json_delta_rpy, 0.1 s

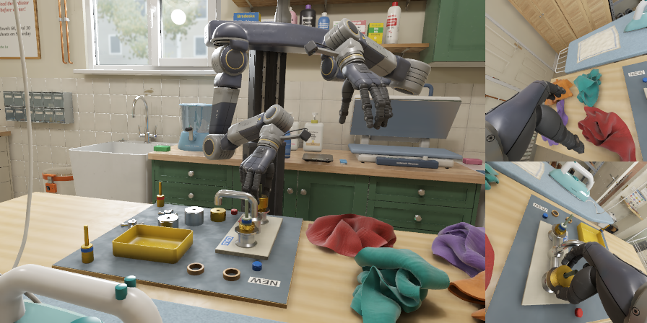R 400 -194 91, 1 1 -100, 61 -79 0, 43, tips 15 18 124, 24 75 125, 6 76 125, -10 40 65, -21 39 59. L 546 -15 310, 0 0 -100, -100 0 0, 96, tips 15 12 123, 21 -106 124, 4 -106 125, -13 -107 122, -28 -104 102. Base. Camera 1223 -492 352, -94 28 -18, 28 96 3

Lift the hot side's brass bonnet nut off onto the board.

{"right": {"position": {"x": -0.6, "y": -0.3, "z": 0.5}, "rotation": {"roll": 0.0, "pitch": 0.0, "yaw": -2.1}, "grip": 0.24, "thumb": {"thumb_x": 0.0, "thumb_y": 3.1, "thumb_z": -0.2}, "middle": {"middle_x": 0.8, "middle_y": -2.1, "middle_z": 0.0}}, "left": {"position": {"x": -0.2, "y": 0.4, "z": 0.1}}}
